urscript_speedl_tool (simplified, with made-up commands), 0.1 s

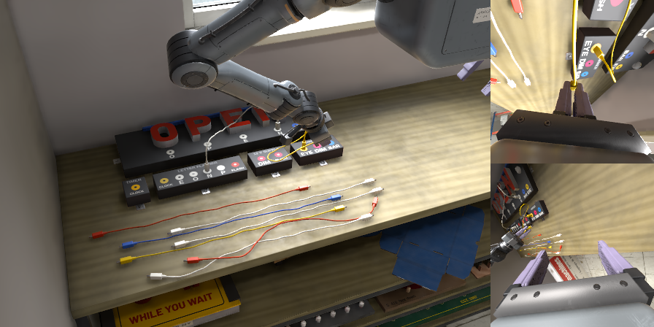R 636 658 1193, -53 85 -5, 84 53 12, 94. L 226 815 1147, 38 80 47, -30 -37 88, 11. Base. Camera 897, 0 62 79, 100 0 0

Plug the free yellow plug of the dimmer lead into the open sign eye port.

right: speedl(in_tool([0.000, 0.000, 0.000, 0.00, 0.00, 0.00]), a=5)
right: rq_move(0)
left: speedl(in_tool([-0.036, 0.089, -0.035, -0.11, 0.25, 0.67]), a=5)
left: rq_move(255)
set_base([0.000, 0.000, 0.00])
